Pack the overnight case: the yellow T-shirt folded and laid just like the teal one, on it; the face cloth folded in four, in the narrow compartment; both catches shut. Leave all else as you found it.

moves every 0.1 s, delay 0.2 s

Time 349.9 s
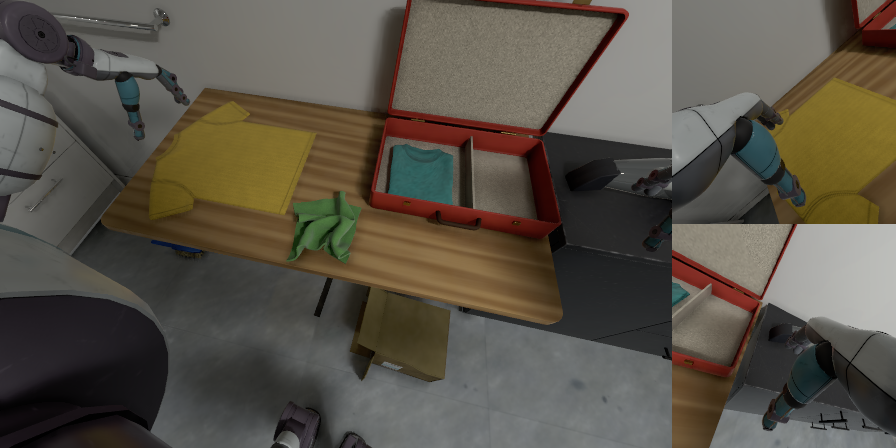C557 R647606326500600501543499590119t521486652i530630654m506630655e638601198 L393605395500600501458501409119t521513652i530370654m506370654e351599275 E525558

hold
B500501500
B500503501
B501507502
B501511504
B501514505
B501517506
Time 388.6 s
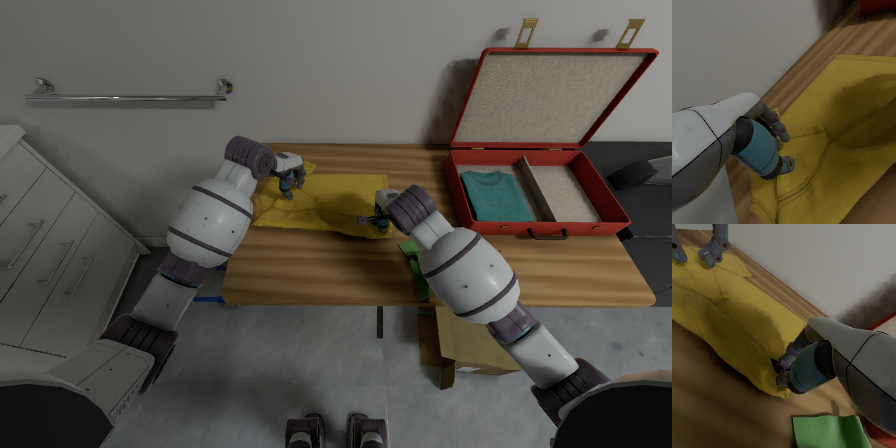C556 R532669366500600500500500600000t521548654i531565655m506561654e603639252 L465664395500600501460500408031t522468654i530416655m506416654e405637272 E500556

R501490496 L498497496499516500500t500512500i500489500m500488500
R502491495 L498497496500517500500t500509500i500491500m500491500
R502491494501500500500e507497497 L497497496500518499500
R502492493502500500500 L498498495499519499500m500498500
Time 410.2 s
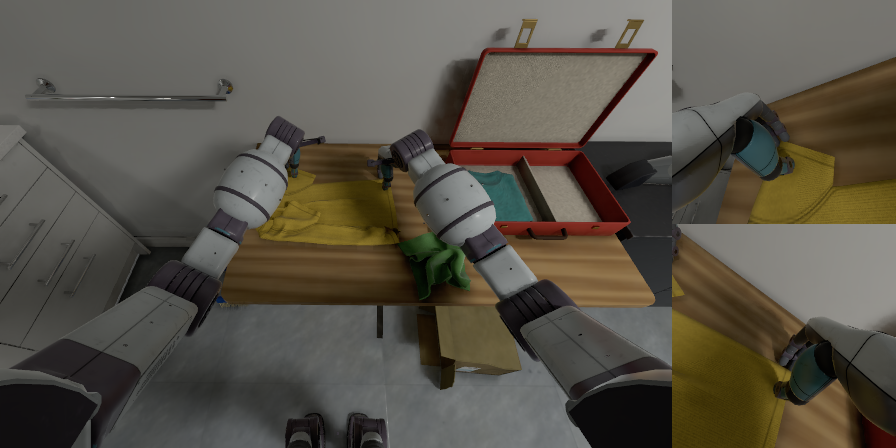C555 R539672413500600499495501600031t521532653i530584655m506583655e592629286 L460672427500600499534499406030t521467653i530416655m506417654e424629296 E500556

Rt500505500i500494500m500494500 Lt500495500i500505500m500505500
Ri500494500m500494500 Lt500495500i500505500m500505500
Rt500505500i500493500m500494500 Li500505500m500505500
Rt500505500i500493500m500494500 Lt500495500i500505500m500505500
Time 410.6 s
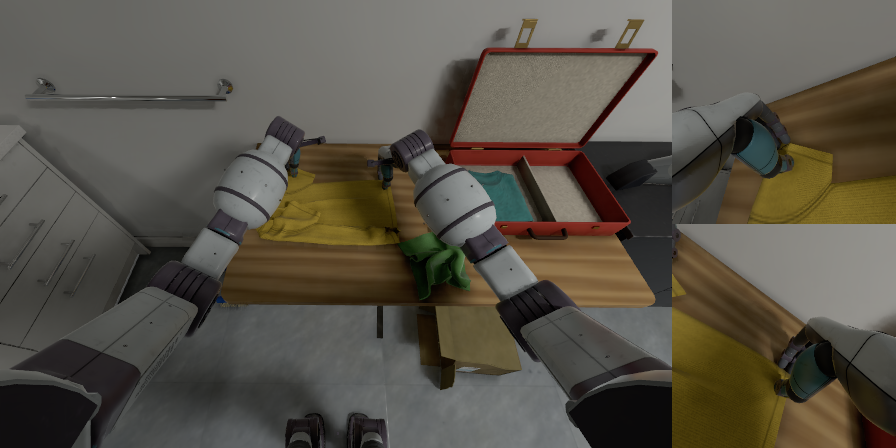C555 R539672413500600499495501600020t521536653i530577655m506576655e592629286 L460672426501600499534499406020t521463653i530422655m506423654e424629296 E500556

Rt500506500i500493500m500494500 Lt500495500i500505500m500505500
Rt500506500i500493500m500494500 Lt500495500i500505500m500505500
Rt500507499i500493499m500494499 Lt500494500i500506500m500505500
Rt500507500i500493499m500494500 Lt500494500i500506500m500505500
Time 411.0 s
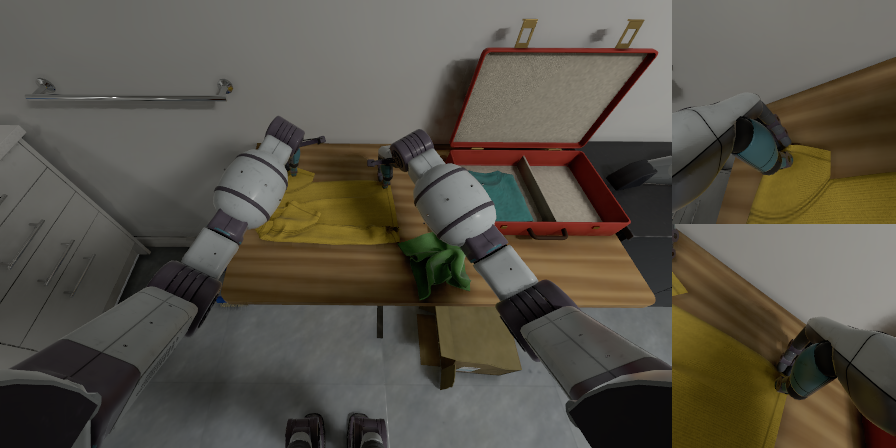C555 R539672413500600499495501600008t521541654i530569655m506568655e592629286 L460672426501600499534499406009t521458654i530428655m506429654e424629296 E500556

Rt500507500 Lt500494500i500506500m500505500
Rt501505499m500499499 Lt501493499i500507499m500505500
Rt501511496i500492497m500496497 Lt500492499m500505500
Rt502516495i499489496m500494497 Lt501492498m500501499
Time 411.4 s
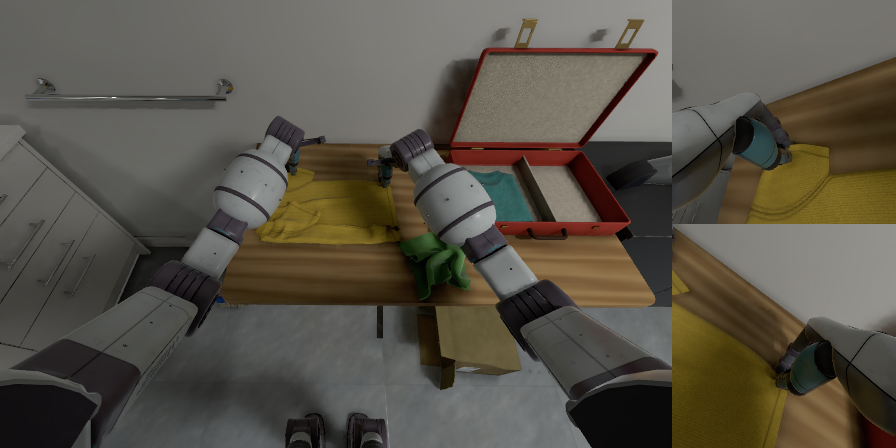C555 R539672413500600499495501600000t521544655i530564655m506563656e592629286 L460672426501600499534499406000t521453654i530434656m506435655e424629296 E500556

Rt502517495i499489496 Lt501487496i499509497m500502498
Lt502483494i499512495m500504497
Lt502482494i499513495
Rm501496498
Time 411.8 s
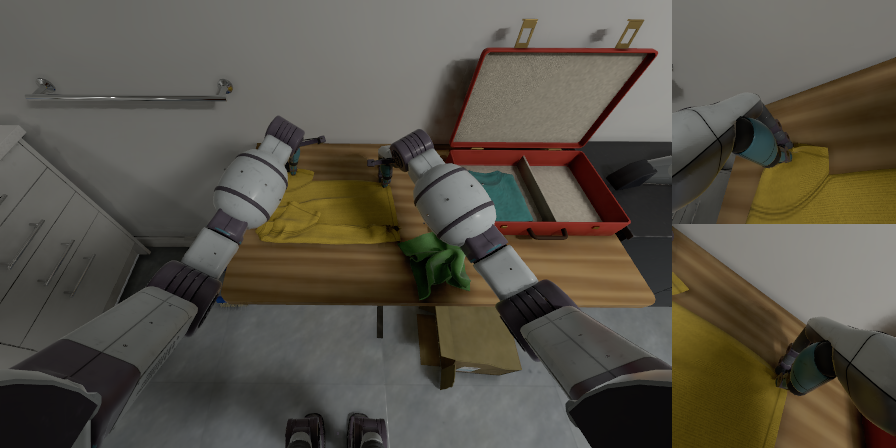C555 R539672413500600499495501600000t521545654i530563655m505561654e592629286 L460672426501600499534499406000t521453655i530435656m506437654e424629296 E500556

hold
hold
hold
hold
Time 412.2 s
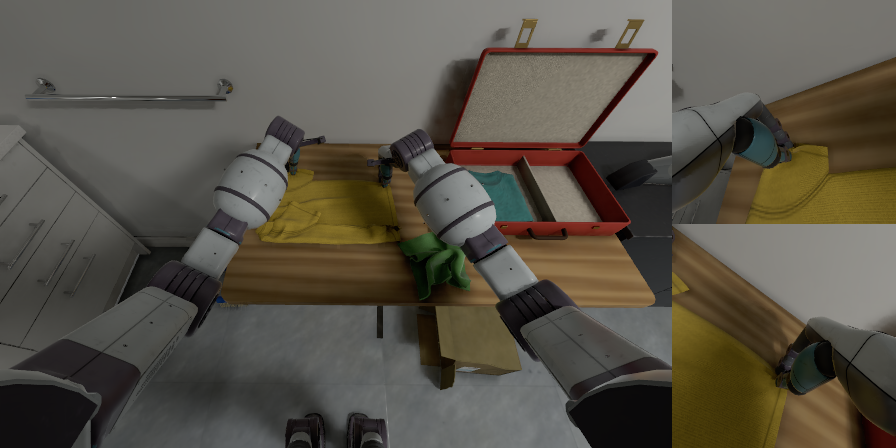C555 R539672413500600499495501600000t521545654i530563655m506561655e592629286 L460672426501600499534499406000t521452654i531435656m505438654e424629296 E500556

R501502500 L499499501501501500500
R501500500 L499497502
R500498500501500500500 L499494502500502500500
R500496500 L501492503500502500500
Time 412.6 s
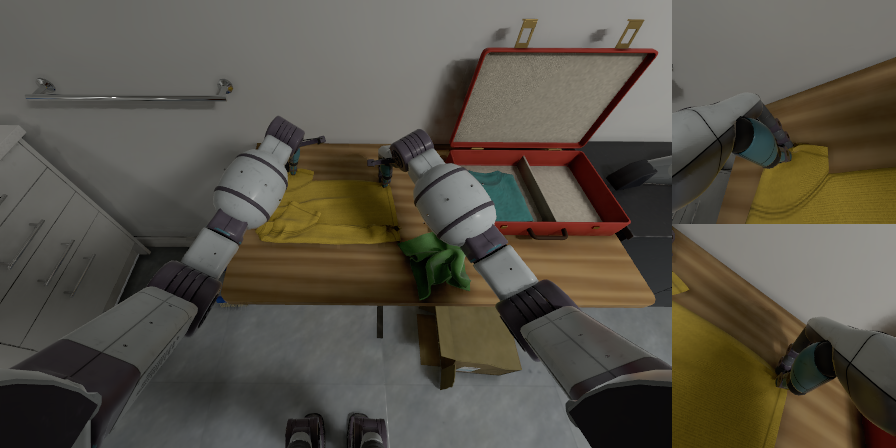C555 R539672413500600499495501600000t521545654i530563655m506561655e592629286 L460672426500600500534500406000t521452654i531435656m505438654e423629295 E500556

R501496500 L500493503501502500500
R501496500 L500496504501503501500
R500497500501501500500 L500497505501503501500
L500497507501503500500
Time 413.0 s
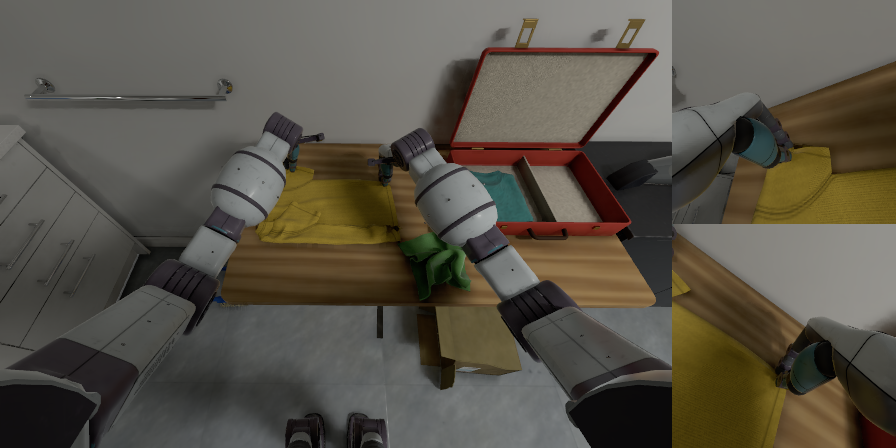C556 R539670413500600500495500600000t521545654i530563655m506561655e593629285 L460669427500600501531500405000t521452654i531435656m505438654e423628296 E500556

R500499499501501500500 L500498507501503500500
R500499499502502500500 L499499508501503500500
R500499500502502500500 L500499509502503500500
R500499500 L500499509502503500500
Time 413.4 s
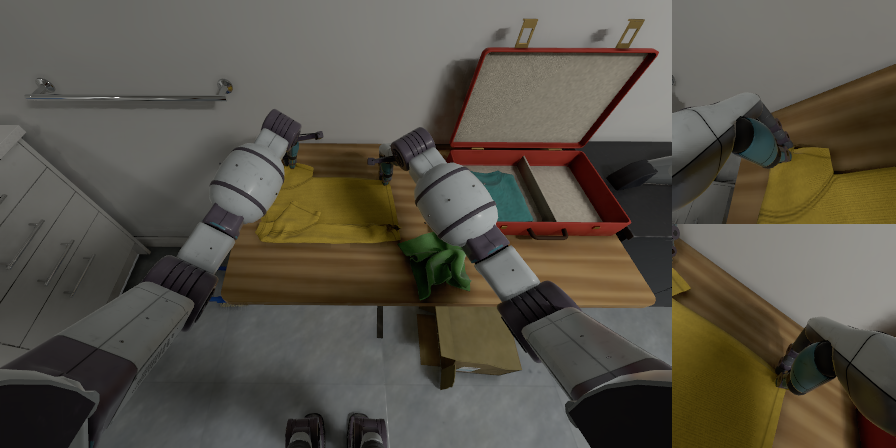C556 R539669413500600501496499600000t521545654i530563655m506561655e593629285 L460668430500600502527502404000t521452654i531435656m505438654e422627297 E500556

R500498501501501500500 L500499509502503500500
R500499501502502500500 L499499510
L499501509501502501500
L500501507
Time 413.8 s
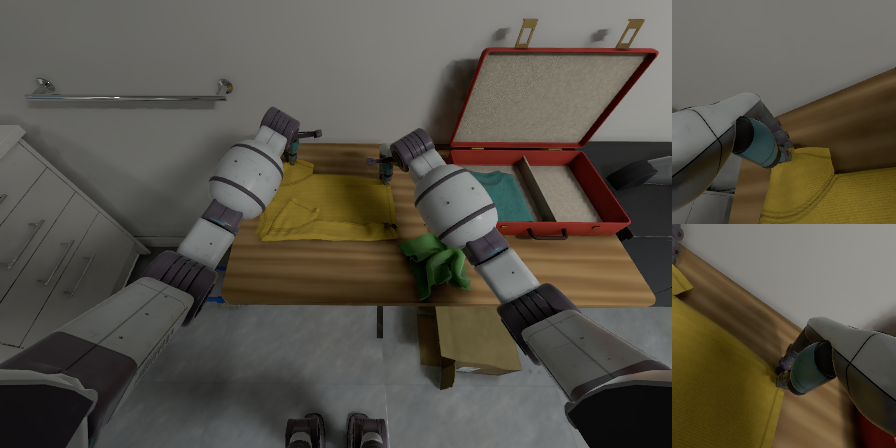C556 R539668413500600504499496600000t521545654i530563655m506561655e593630284 L460667434500600504523504403000t521452654i531435656m505438654e422625299 E500556

L501500504501501500500
L500500501
hold
hold
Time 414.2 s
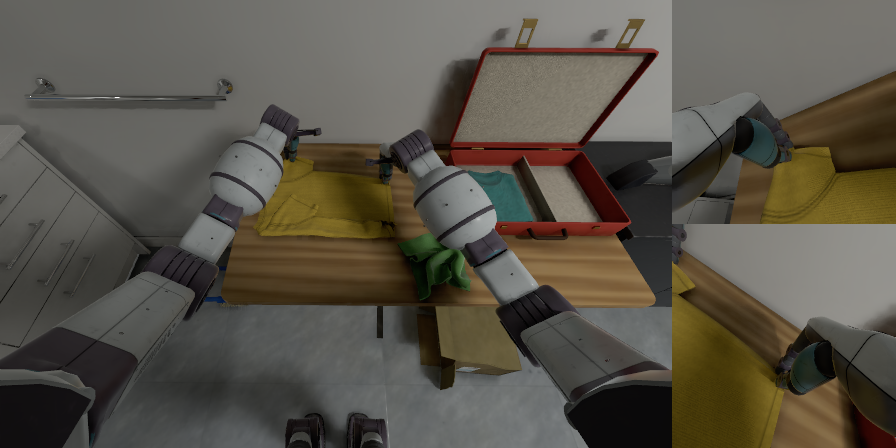C556 R539668413500600505500495600000t521545654i530563655m506561655e592630283 L460667437499600505521506402000t521452654i531435656m505438654e423624301 E500556

hold
L500500500
R500500499501500500500 L500496499
R500498498 L500491498501501500500
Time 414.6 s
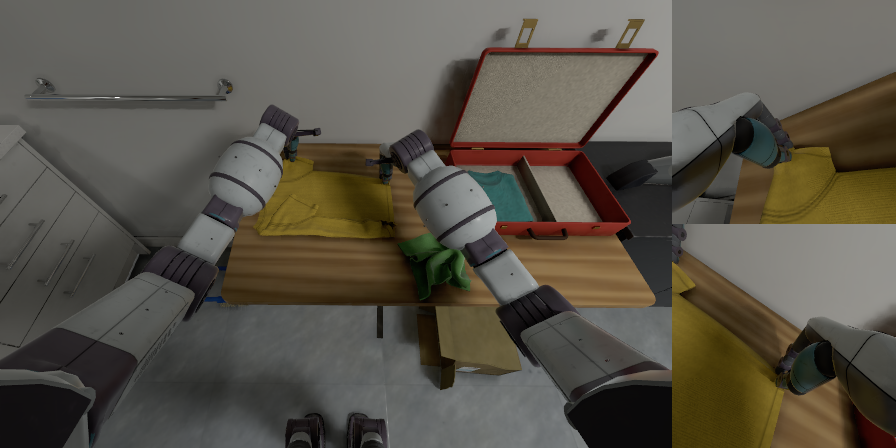C556 R539668413500600505500495600000t521545654i530563655m506561655e592630283 L460667437499600506521506402000t521452654i531435656m505438654e423624301 E500556

R500497498502500500500 L500488496
R500497497 L500487494501501501500
R500498496502500500500 L500486492502502501500
R500497496502500500500 L500485491
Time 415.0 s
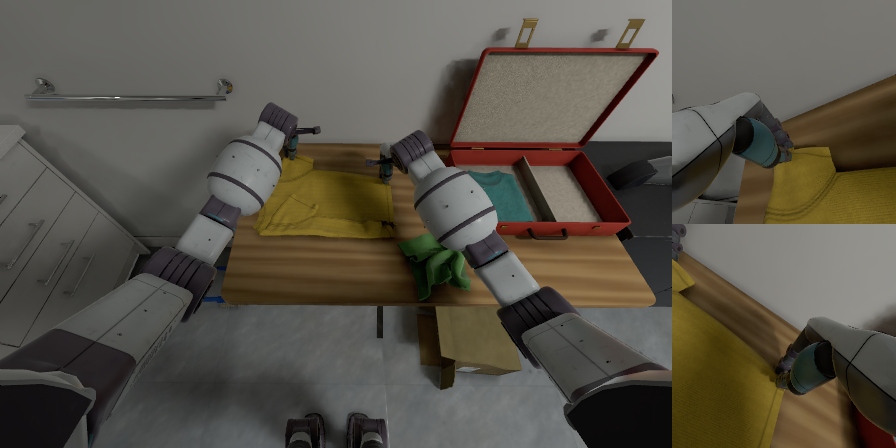C556 R539667413500600507500493600000t521545654i530563655m506561655e593631282 L460664436499600507520507402000t521452654i531435656m505438654e421624300 E500556

R500497496502500500500 L499485489502502500500e488502493
R499496496503500500500 L500484488502502500500e487503492
R499496494503500500500 L500483484503502501500e486505488
R500497491503500500500 L500483480504503501500
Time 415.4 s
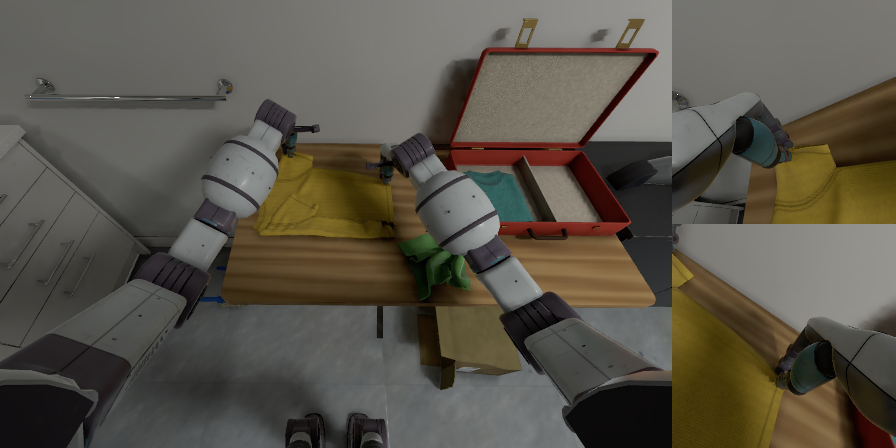C556 R539666411500600509500491600000t521545654i530563655m506561655e594632280 L460657433499600510518510402000t521452654i531435656m505438654e418626298 E500556

R501495491504500500500 L500482476504504501500
R500496490505500500500 L499484473504504500500
R500498489505500500500 L500488471504503500500
R500499489505500500500 L499491471504503500500
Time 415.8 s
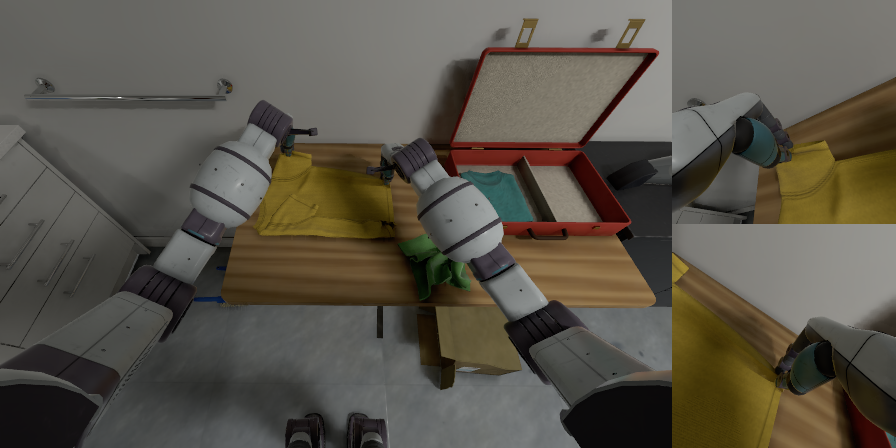C556 R539664409500599515500485599000t521545654i530563655m506561655e596633276 L460650425498599516513516402000t521452654i531435656m505438654e411628291 E500556

R500498490505500500500 L500493471504504500500
R500500490505500500500e506503486 L500496470504504501500
R500500490505500500500 L500498469505504501500
R500501489505500500500 L500500469505504500500
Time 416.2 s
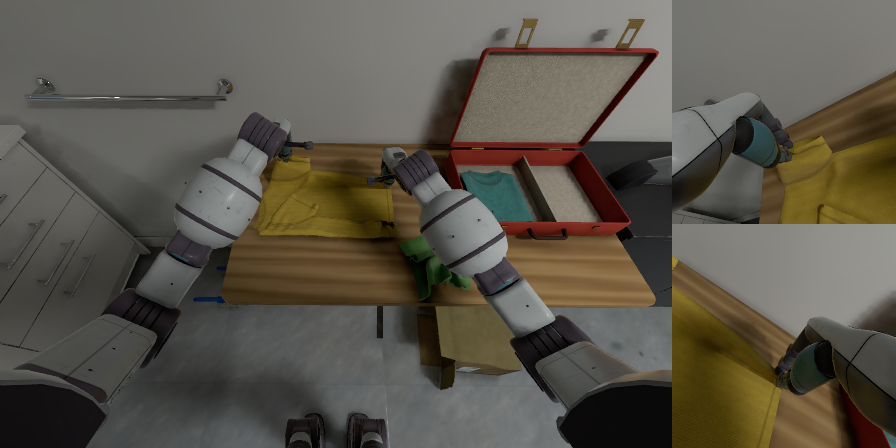C556 R539663405500598522500478598000t521545654i530563655m506561655e598635270 L460646413499598522509522403000t521452654i531435656m505438654e405632281 E500556

R500501488505500500500 L499503468505505500500e479505469
R500501488506501500500 L499505468505505500500
R500502488506500500500 L499510468505505500500
R500504487506500500500 L500514468505505500500
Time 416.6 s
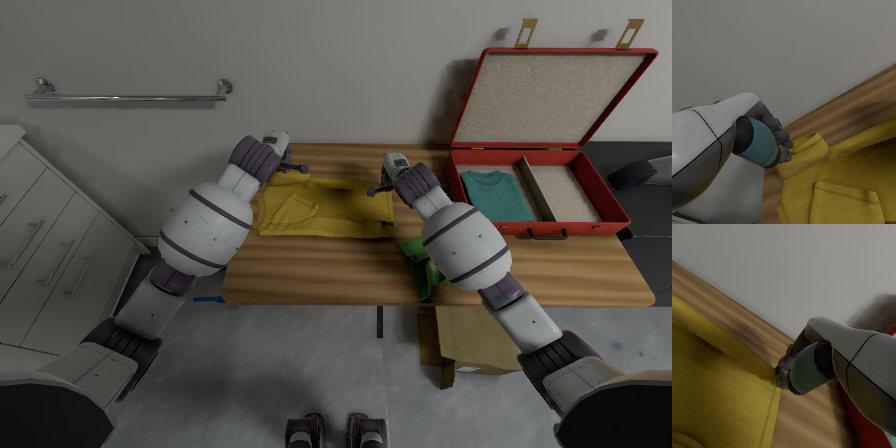C556 R539663400500596529500471596000t521545654i530563655m506561655e600637263 L460645400499595530502530405000t521452654i531435656m505438654e397635268 E500556

R501503489506500500500 L500515471505505500500
R499503490505500500500 L500515474505504499500
R499504491505500500500 L499516477505503499500
R500505492505500500500 L499517478505503500500
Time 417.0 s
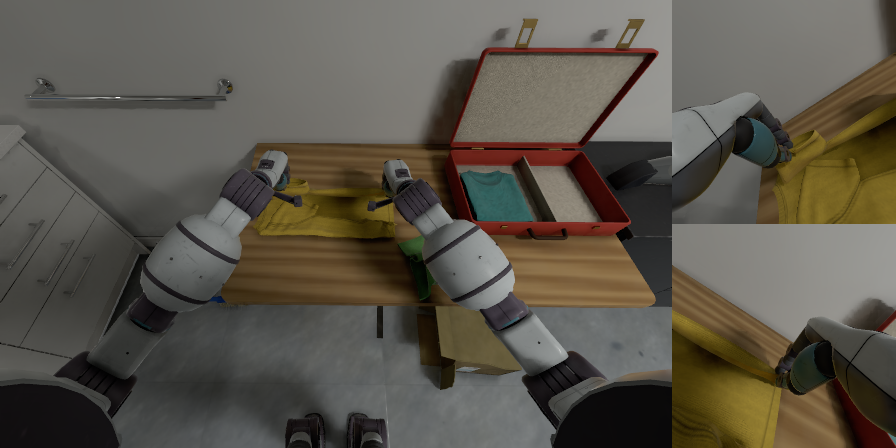C555 R539664396500593537500463593000t521545654i530563655m506561655e600640255 L460650388501593537496537407000t521452654i531435656m505438654e390637253 E500556

R500505493504500500500 L499518481504503500500e492501473
R500504494504500499500 L500516484504502499500e494500476
R500505495504500499500 L500515488504502499500e497501480
R501504495503501500500 L500514490503502500500
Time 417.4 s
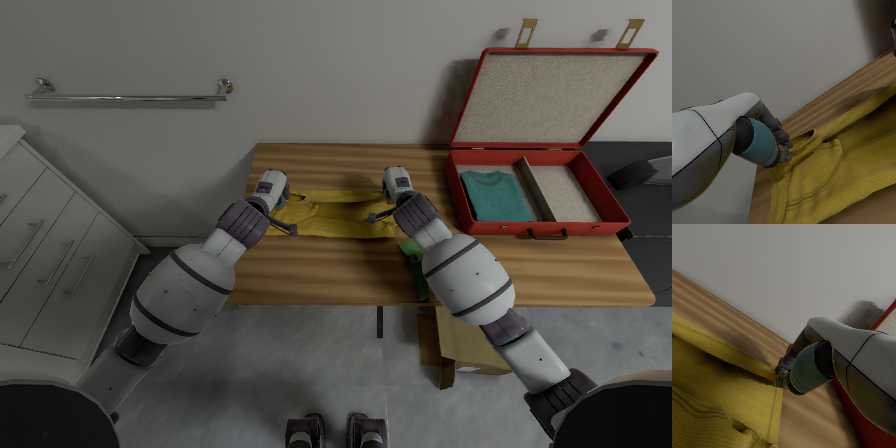C555 R539665393499590543500457590000t521545654i530563655m506561655e600642248 L460656379504590543492543410000t521452654i531435656m505438654e387638240 E500556

R500505495502501500500 L500514492502502500500
R500502497503500500500 L500510494502501500500
R500503498 L500510495502501499500
R500504497502500500500 L500510496502501499500
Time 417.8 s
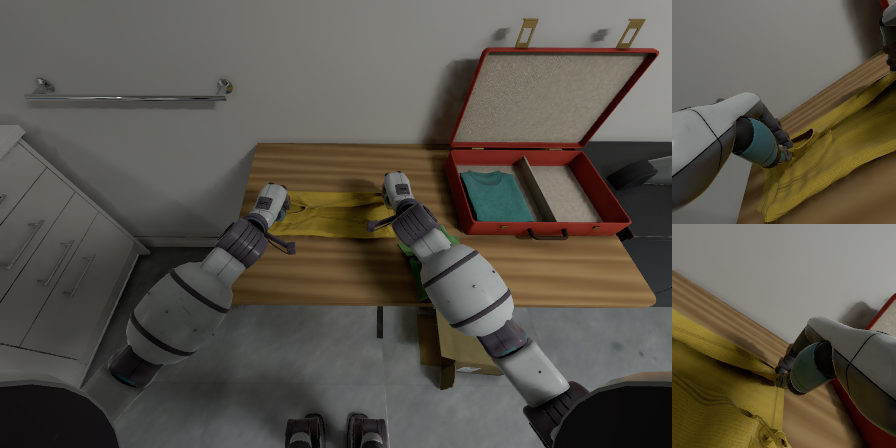C556 R539667390500588547500453588000t521545654i530563655m506561655e598643243 L460662374506588547489547413000t521452654i531435656m505438654e386639232 E500556

L499508497502501500500
R500502498502500500500 L499507498
L500504499
hold
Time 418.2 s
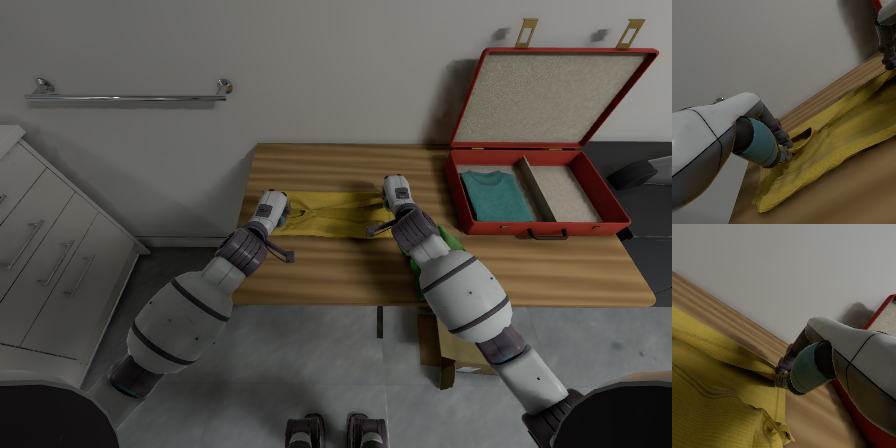C556 R539668389500587549500451587000t521545654i530563655m506561655e598644241 L460666372507587549489550414000t521452654i531435656m505438654e387639228 E500556

hold
hold
L500499499t502484495i499512496
R500500498t501509497i500498499m500503500 L500498499t502492497i499504498m500497500
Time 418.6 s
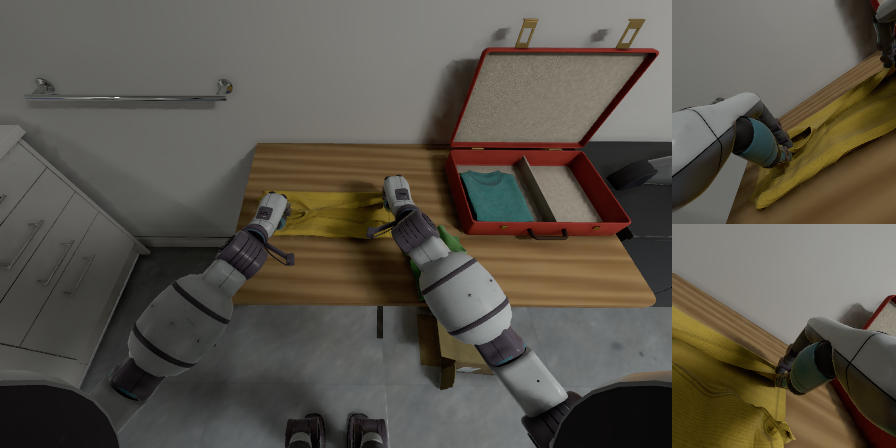C556 R539668389500586550500450586000t521545654i530563655m506561655e597644240 L460667372507587550488550414000t521452654i531435656m505438654e387640228 E500556

R500500497t500495499i500512501m500514501 L500497498t501507499i499488501m500485501
R500499497t500485499i500519500m500520500 L500497498t501518499i499480500m500483500
R500499497499500500500t500482499i500522500m500524500 L500497497499501500500t501520500i499478499m500480501
R500498497498500500500t500487500i500516499m500515499 L500498497498501500500t500515500i500484499m500487500
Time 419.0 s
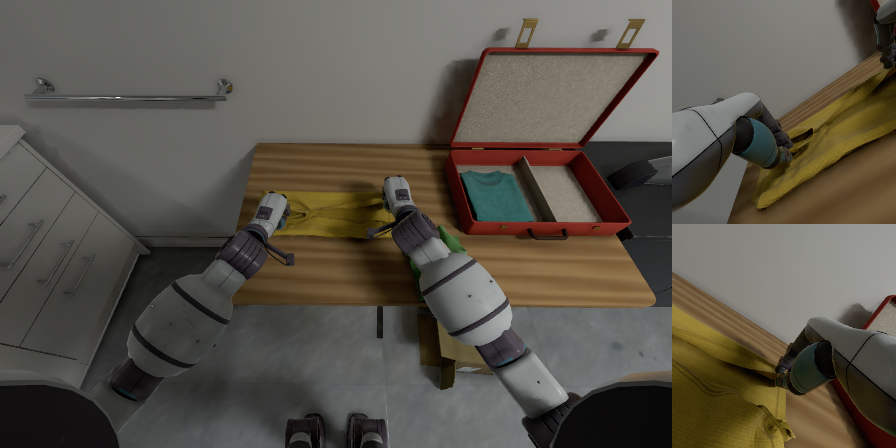C556 R539668389500586550500450586000t521546654i530565655m506565655e597644239 L460666372507587550488550414000t520453654i530435656m505434654e387640227 E500556

R500497497497500500500t500495500 L499497498498500500500t500506500i500494499
R499496497497500500500m500501500e508495505 L500496499497500501500
R500495498496500500500 L500493500496500501500
R500493499494500500500 L501491501495501501500
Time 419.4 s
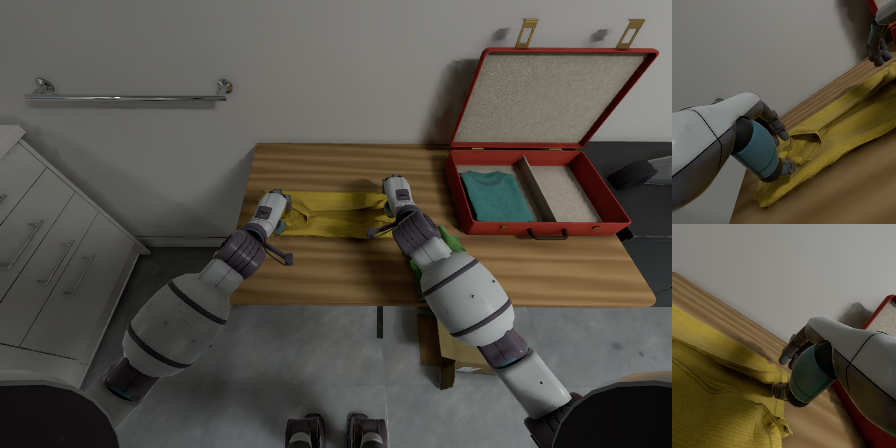C556 R539667387500588548500452588038t521529653i530587655m506587654e599644240 L460665371507587548488548413037t521471653i530413655m505414654e385639228 E500556

R500491499493500500500i500499500 L501491501493502501500
R500488499493500500500 L500488502493502501500
R500486500493500500500 L499487502493502501500
R500486501493500500500 L500488502493502501500e487488522
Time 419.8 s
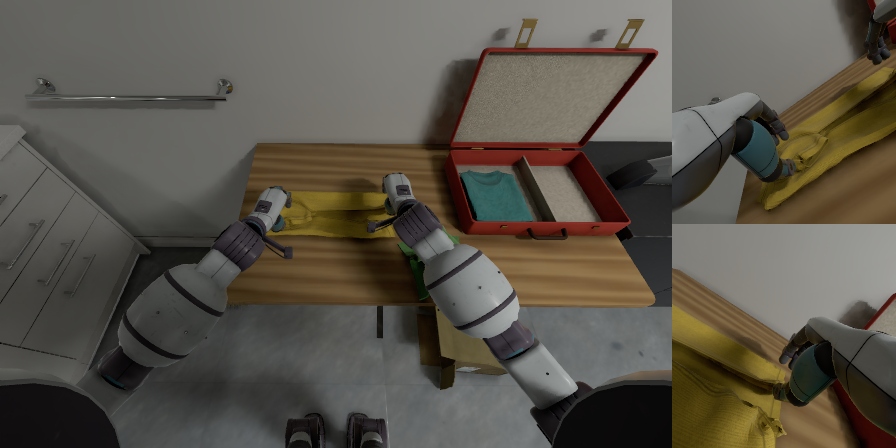C555 R539665387500591542500458591038t521529653i530587654m506587655e602642244 L460662371506591542486542410038t521472653i530414655m505413654e382636234 E500556

R500485502493501501500 L500487504493503501500e486487525
R499485503493503501500 L500487506493504501500e487486526
R497487503492504500500 L500489508492505501500
R496484505493503500500 L500487510493505502500
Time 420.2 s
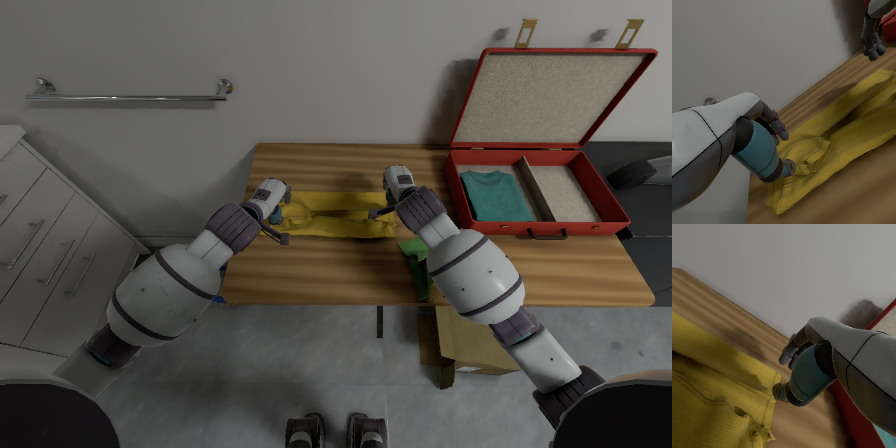C555 R539659387500594533501467594037t521529653i530586654m506587655e603639251 L460657372506594533483533407038t521471653i530413655m505413654e377632243 E500556

R495485507492503500500 L500487511493505502500
R495485508492504500500 L501487513492505502500
R494483509493504500500 L501486515492505501500
R494484509493503500500 L501488515493505501500
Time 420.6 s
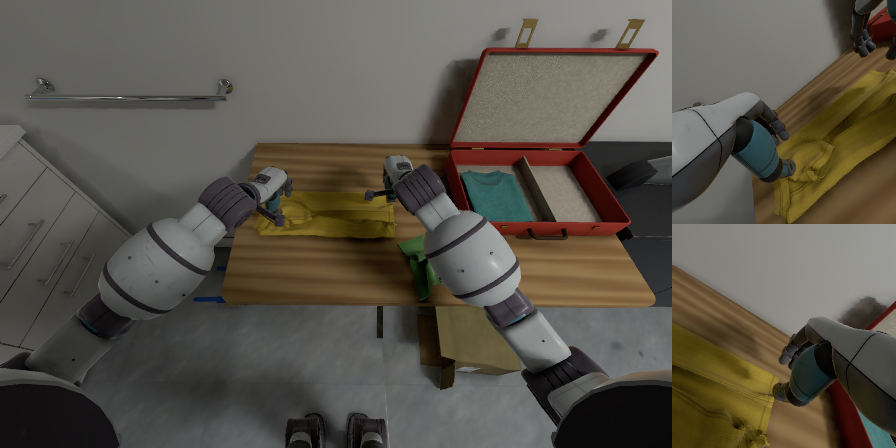C556 R537653388501597523506477597037t521529653i530586654m506587655e600639259 L460652375505597523475524406038t521471653i530413655m505413654e373626254 E500556

R496490506495502500500 L501492509
hold
Re503498501 L500500499
R500498499 L500499499500500500500
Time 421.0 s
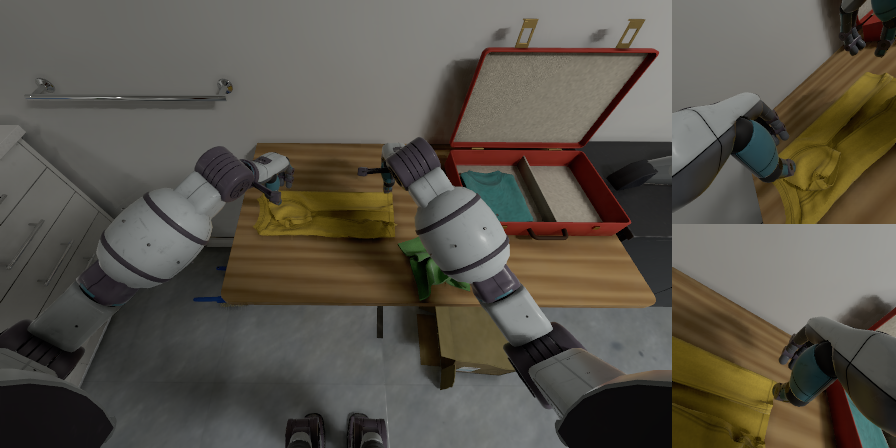C556 R535648391502599514510486598037t521529653i530586654m506587655e595637268 L460647380504599514469515406038t521471653i530413655m505413654e373621265 E500556

hold
L500501502
R496501502500501501500 L501501507499502500500
R491500504499502501500 L503500512499505500500
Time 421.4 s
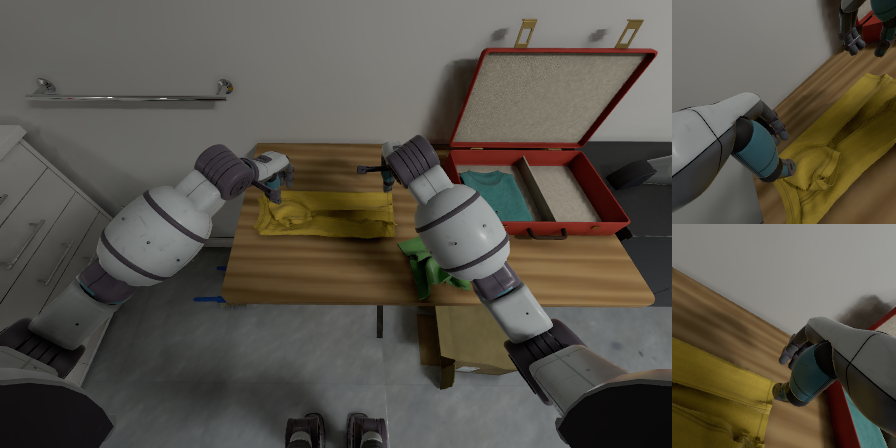C555 R535647391502599514511486598037t521529653i530586654m506587655e595637269 L460647380504599514469514406038t521471653i530413655m505413654e373621265 E500556

R487501505499504501500 L504501517498507500500
R485502506499504501500 L504501520498508500500
R483502506499504502500 L505500523498509500500
R482501507498505502500 L506501524498510500500
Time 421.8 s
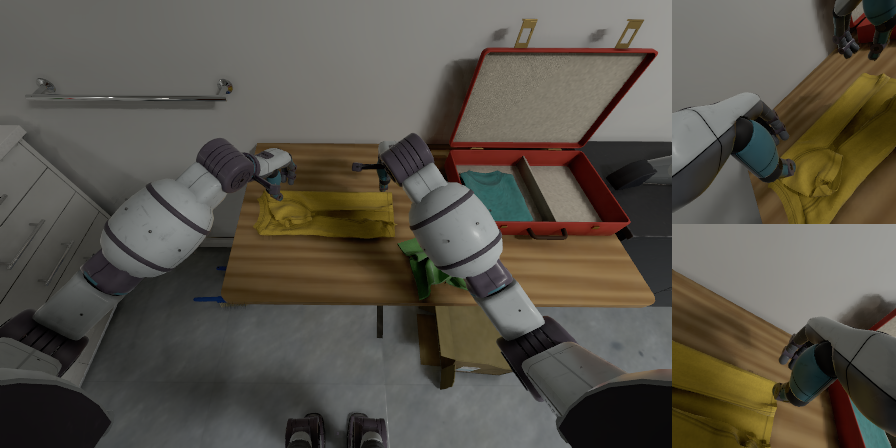C555 R532648392501599513514487598037t521529653i530586654m506587655e591637271 L461648384505599512464512408038t521471653i530413655m505413654e374620270 E500556

R481501507498505501500 L507501526497511500500
R480501508498505501500 L507501527497511500500
R480501508499506502500 L508501529497511499500
R479501508499506502500 L507502529497512499500
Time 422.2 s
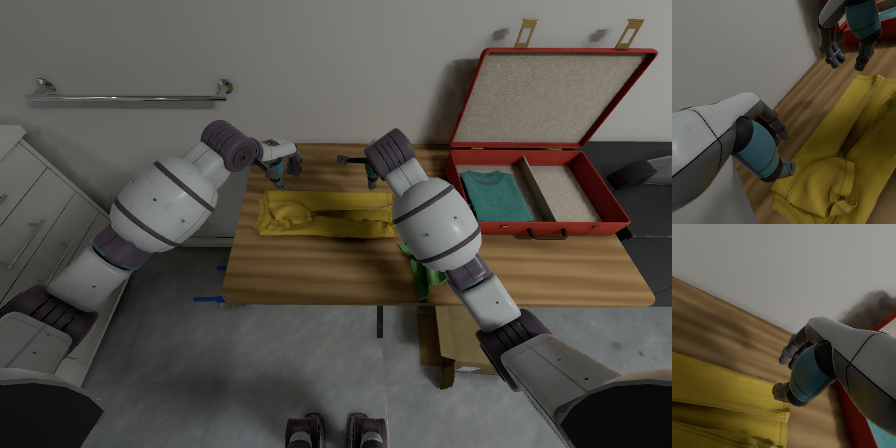C555 R525648395499599510521490597037t521529653i530586654m506587655e582639275 L464648394505600507451509413038t521471653i530413655m505413654e377616280 E500556

R479501508498506502500e479499513 L508501529498512500500
R479501508498505502500e487494518 L507500529498512500500
R480501508498505502500e495490520 L508501528497512500500
R480501508499506502500e498487521 L507501528497511500500
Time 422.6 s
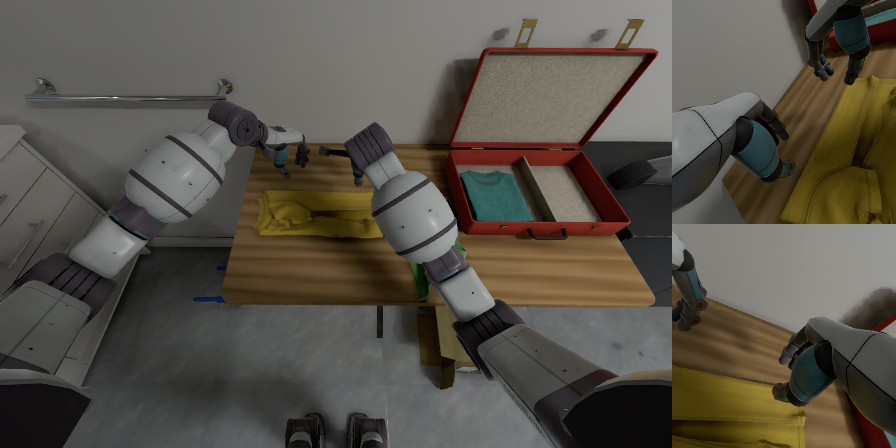C556 R516649398497600508529493596037t521529653i530586654m506587655e572639280 L467649406506600502437506423038t521471653i530413655m505413654e383611292 E500556

R481501508499506502500e499486521 L508500527498510500500
R482502507498505502500e500487521 L507501525498510500500
R483501506498504502500e499488519 L506501522498510500500
R485501506499504502500e494492514 L505501521499509500500
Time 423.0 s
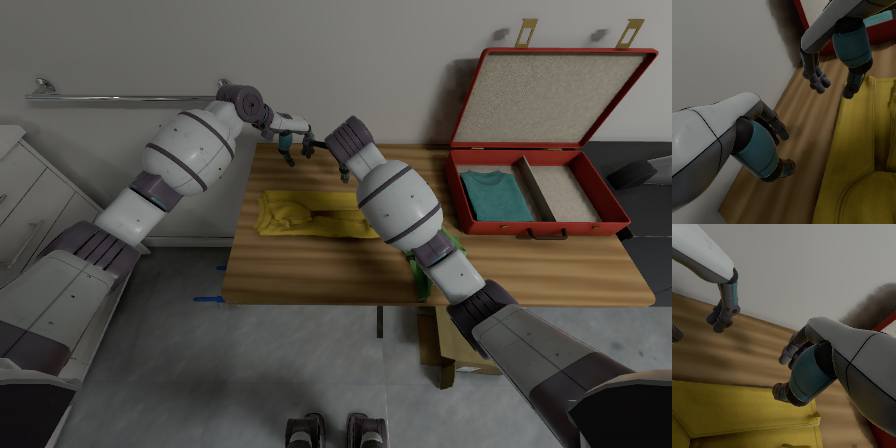C556 R507650401495600506537496593037t521529653i530586654m506587655e571634289 L470649417506600497425502434038t521471653i530413655m505413654e392606305 E500556

R487500505499503501500 L505499518499507500500
R489501503499503501500 L504500515499505500500
R493500502 L503500509499503500500
hold
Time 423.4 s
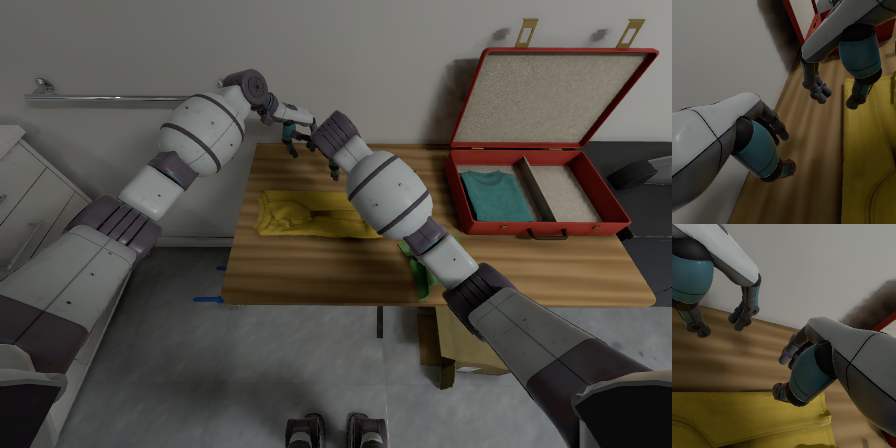C556 R501650403493600504542499591037t521529653i530586654m506587655e568630295 L472650425505600494417501444038t521471653i530413655m505413654e402601314 E500556

hold
hold
hold
hold
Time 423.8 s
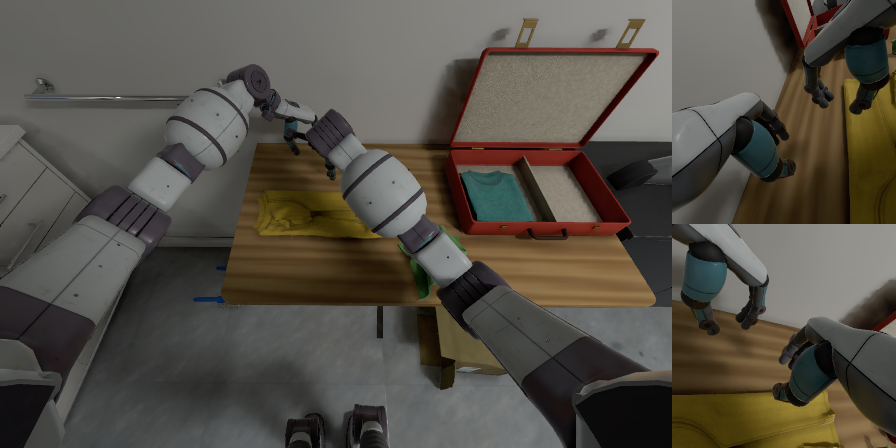C556 R499650404492600504544500590037t521529653i530586654m506587655e566630295 L473650428505600492416500447038t521471653i530413655m505413654e405600317 E500556

B500501498
B499504495
B498508491
B497512487
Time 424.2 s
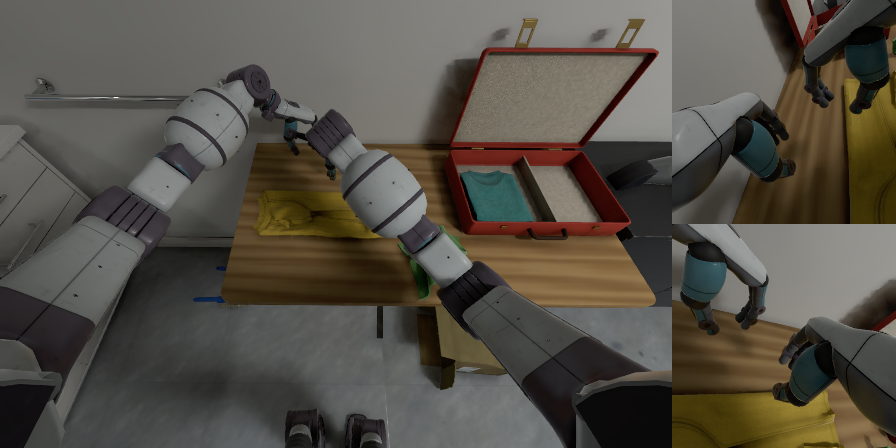C556 R499650404492600504544500590037t521529653i530586654m506587655e566630295 L473650428505600493416500446038t521471653i530413655m505413654e405600317 E500556

B497515484
B497518480
B496520477
B495523473
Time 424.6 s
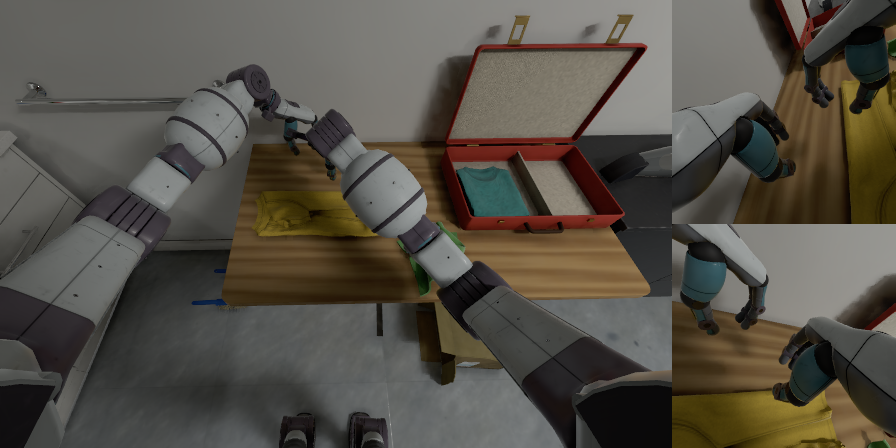C555 R499650404492600504544500590037t521529653i530586654m506587655e566630295 L473650428505600493416500446038t521471653i530413655m505413654e405600317 E500556

B495526470
B495529467
B494531465
B494533462
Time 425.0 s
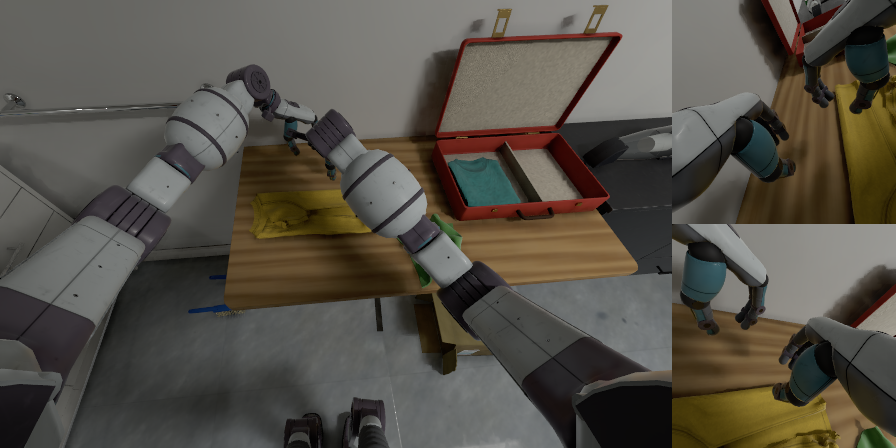C556 R499650404492600504544500590037t521529653i530586654m506587655e566630295 L473650428505600492416500446038t521471653i530413655m505413654e404600317 E500556

B493535460
L500500500 B493537458
B493539456
B493540455
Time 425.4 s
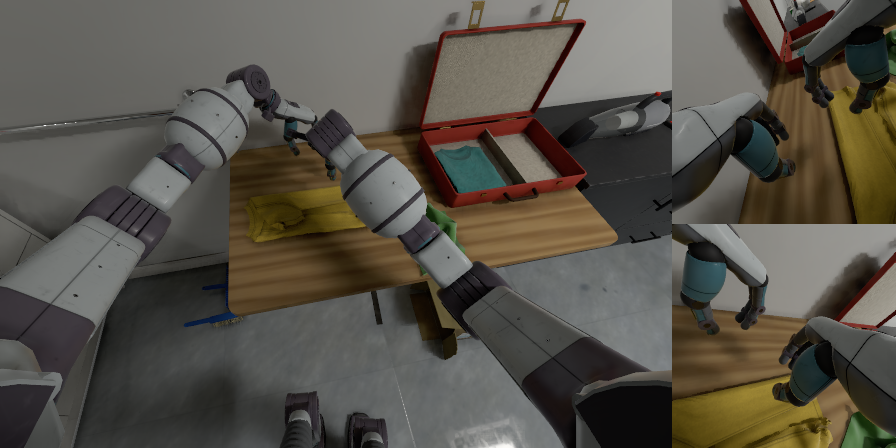C556 R499650404492600504544500590037t521529653i530586654m506587655e566630295 L473650428505600493416500446038t521471653i530413655m505413654e405600317 E500556

B493541454
B493541453
B493541452
B493541453
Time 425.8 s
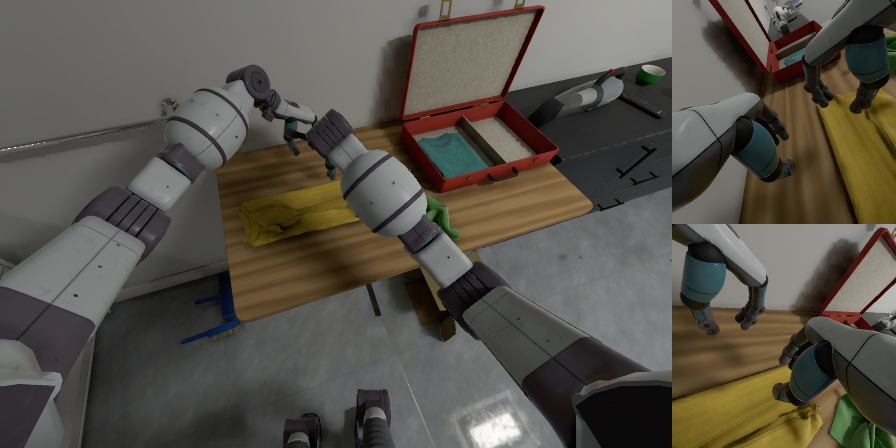C555 R499650404492600504544500590037t521529653i530586654m506587655e566630295 L473650428505600493416500446038t521471653i530413655m505413654e405600317 E500556

B492542453
B492542453
B493541454
B493539455
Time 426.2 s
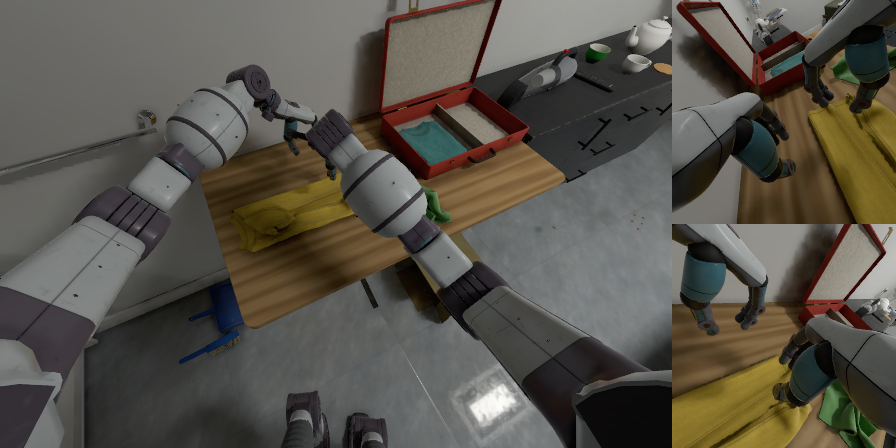C556 R499650404492600504544500590037t521529653i530586654m506587655e566630295 L473650428505600492416500446038t521471653i530413655m505413654e405600317 E500556

B493538456
B493537458
B494535460
B494533463
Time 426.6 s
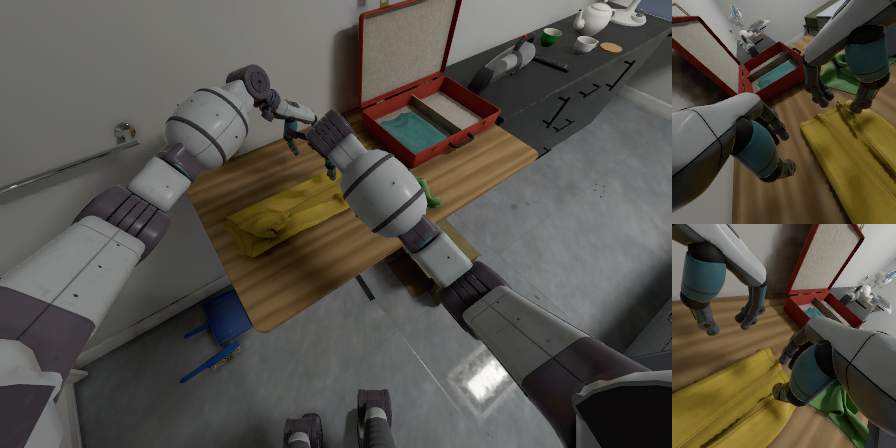C556 R499650404492600504544500590037t521529653i530586654m506587655e566630295 L473650428505600492416500446038t521471653i530413655m505413654e405600317 E500556

B494531465
B494528468
B495526470
B496523473
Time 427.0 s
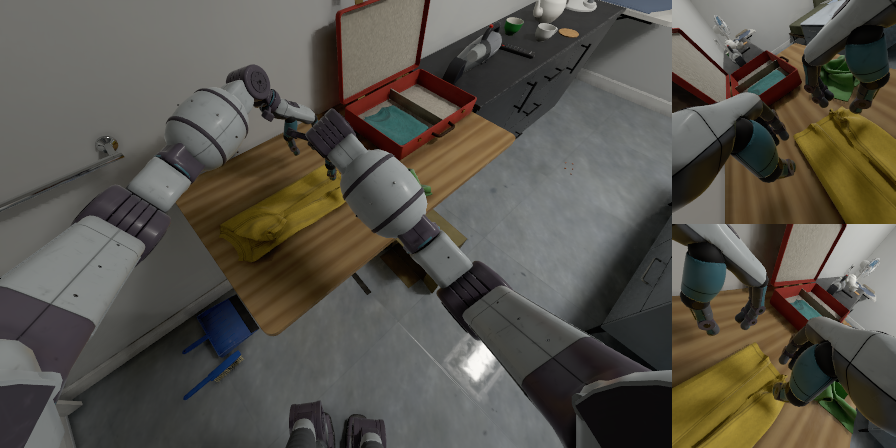C555 R499650404492600504544500590037t521529653i530586654m506587655e566630295 L473650428505600493416500446038t521471653i530413655m505413654e405600317 E500556

B496520477
B497517480
B497514484
B498511487
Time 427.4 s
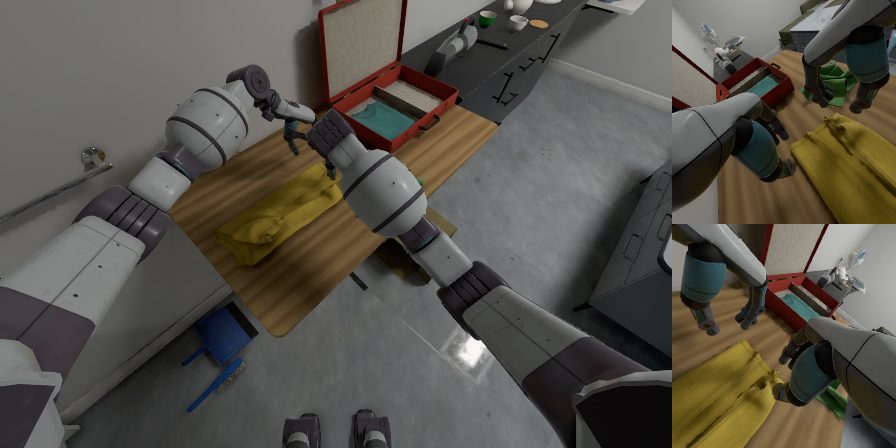C555 R499650404492600504544500590037t521529653i530586654m506587655e566630295 L473650428505600493416500446038t521471653i530413655m505413654e405600317 E500556

B498508492
B499505495
hold
hold
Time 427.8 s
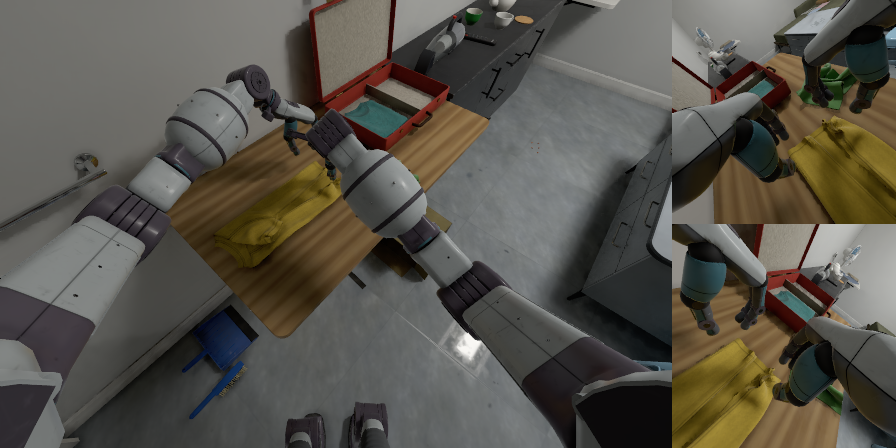C555 R499650404492600504544500590037t521529653i530586654m506587655e566630295 L473650428505600493416500446038t521471653i530413655m505413654e405600317 E500556

hold
R501503501 L502503501
R502506502 L503506502
R503509503 L504509503
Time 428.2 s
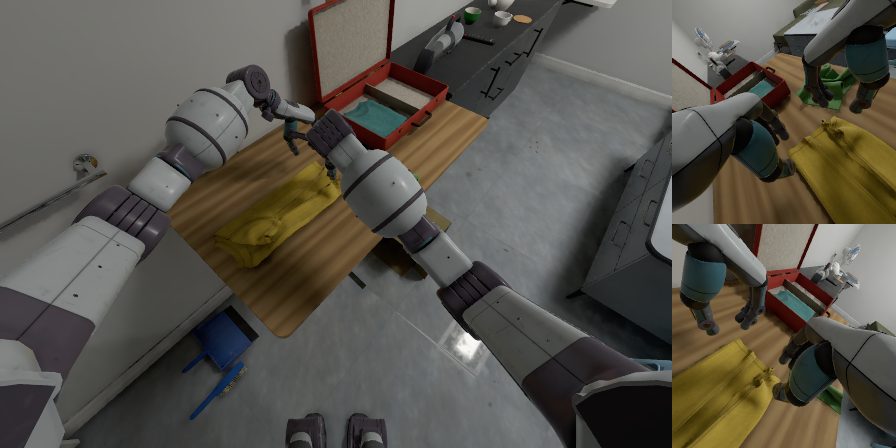C556 R499650404492600504544500590037t521529653i530586654m506587655e566630295 L473650428505600493416500446038t521471653i530413655m505413654e405600316 E500556

R503510504 L505510504
R503512504 L506511504501500501500
R503513504 L505513503
R504513504500500499500 L505514503
